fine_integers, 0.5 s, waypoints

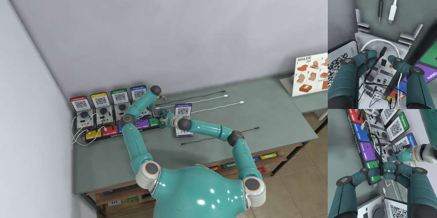R 493 271 187, 45 71 -54, 76 1 65, 5, tips 0 -13 130, 12 9 131, -12 9 131. L 653 391 80, 15 34 -93, -83 -46 -31, 24, tips 0 21 145, 12 -20 147, -12 -20 146. Base. Camera -308 91 1388, 58 11 -80, 17 -99 -1
49277,27084,18689,-15958,-21932,-14718,492,0,-1308,12966,1152,917,13052,-1151,871,13086,65291,39057,7976,-24019,13512,486,2424,0,2132,14527,1152,-2036,14650,-1151,-1970,14642,0,0,0

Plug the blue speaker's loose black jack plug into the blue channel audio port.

49264,27080,18693,-15960,-21929,-14715,0,0,-735,12618,1152,493,12852,-1151,389,12821,66836,36585,12585,-24021,13515,479,2096,0,1831,14527,1151,-1735,14651,-1152,-1670,14643,-20,-6,1
